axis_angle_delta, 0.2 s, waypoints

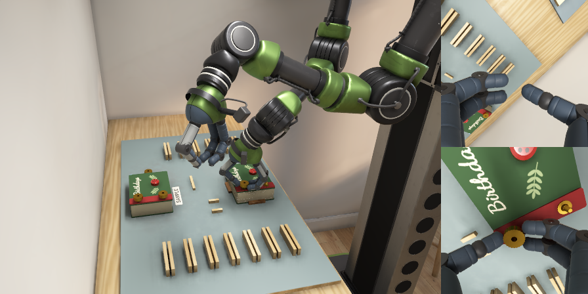R 453 31 879, -2 0 -100, -92 39 2, 21, tips 0 -21 128, 12 17 130, -12 17 130. L 618 267 1112, 12 18 -98, 75 63 21, 16, tips 0 17 129, 12 -16 131, -12 -16 131. Base. Camera 726 867 1484, -21 -85 -48, -97 23 1

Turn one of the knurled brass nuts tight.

right position: 0.0 -0.1 0.0; rotation: 0.02 -0.02 1.00 29.0; gripper: 1.8; thumb: 0.0 -0.2 0.1; index: 0.0 -0.4 0.0; middle: 0.0 -0.5 0.0
left position: 0.0 -0.1 0.0; rotation: 0.99 0.11 0.03 0.1; gripper: 1.5; thumb: 0.0 -0.1 0.0; index: 0.0 0.0 0.0; middle: 0.0 0.0 0.0
base: 0.0 0.0 0.0
